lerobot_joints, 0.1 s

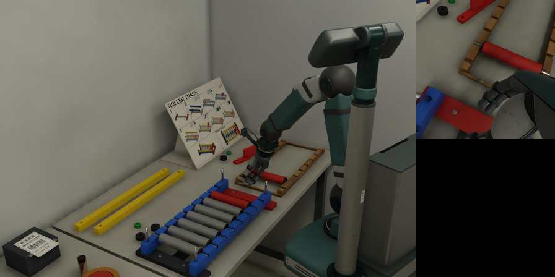R joints 5 8 130 24 81, 497 -5 78, 22 58 -79, 24 -81 -53, 40, tips 15 19 124, 24 74 126, 7 75 125. Torso joints 499. Base. Camera -640 1078 955, 71 -57 -41, -63 -77 -2
{"j1.pos": 5.4, "j2.pos": 8.0, "j3.pos": 129.6, "j4.pos": 23.6, "j5.pos": 80.5, "grip.pos": 42, "thumb_x.pos": 15.4, "thumb_y.pos": 19.3, "thumb_z.pos": 124.2, "index_x.pos": 23.6, "index_y.pos": 74.3, "index_z.pos": 125.6, "middle_x.pos": 6.9, "middle_y.pos": 74.9, "middle_z.pos": 125.2, "t1.pos": 499.4, "forward.pos": 0.0, "left.pos": 0.0, "turn_left.pos": 0.0}

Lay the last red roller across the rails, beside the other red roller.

{"j1.pos": 11.7, "j2.pos": 9.4, "j3.pos": 128.5, "j4.pos": 19.9, "j5.pos": 74.8, "grip.pos": 42, "thumb_x.pos": 15.3, "thumb_y.pos": 19.0, "thumb_z.pos": 124.3, "index_x.pos": 23.5, "index_y.pos": 74.5, "index_z.pos": 125.6, "middle_x.pos": 6.8, "middle_y.pos": 74.8, "middle_z.pos": 125.2, "t1.pos": 499.4, "forward.pos": -0.1, "left.pos": 0.0, "turn_left.pos": 0.0}
